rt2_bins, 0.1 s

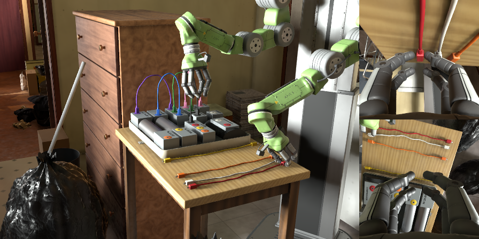R 486 -300 270, 8 25 -97, 96 -29 0, 14, tips 18 -15 146, 18 15 146, -18 15 146, -18 -15 147. L 323 -4 26, -53 26 -80, -43 -90 0, 16, tips 19 16 147, 18 -16 147, -18 -16 147, -18 16 147. Base. Camera 1697 431 636, -79 -53 -31, -56 83 0

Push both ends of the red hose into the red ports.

0 129 128 128 128 128 128 226 128 128 128 128 128 128 128 128 128 128 128 128 128 128 128 128 128 128 229 128 125 128 128 130 128 128 130 128 128 126 128 128 128 128
